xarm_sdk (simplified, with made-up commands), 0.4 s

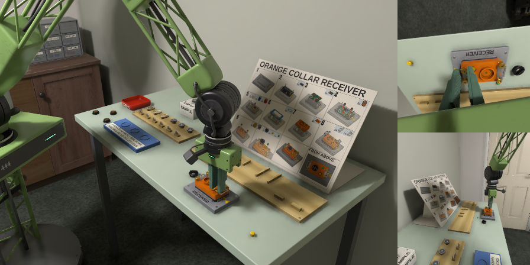R 867 -28 866, 0 0 -100, -92 38 0, 15. Camera 1069 -729 1410, -30 84 -46, 94 33 -1
arm.set_servo_cartesian([867.1, -27.9, 865.9, -179.9, 0.0, -112.4])
arm.set_gripper_position(125)

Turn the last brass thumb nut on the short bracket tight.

arm.set_servo_cartesian([867.1, -27.9, 866.0, -179.9, 0.0, -74.7])
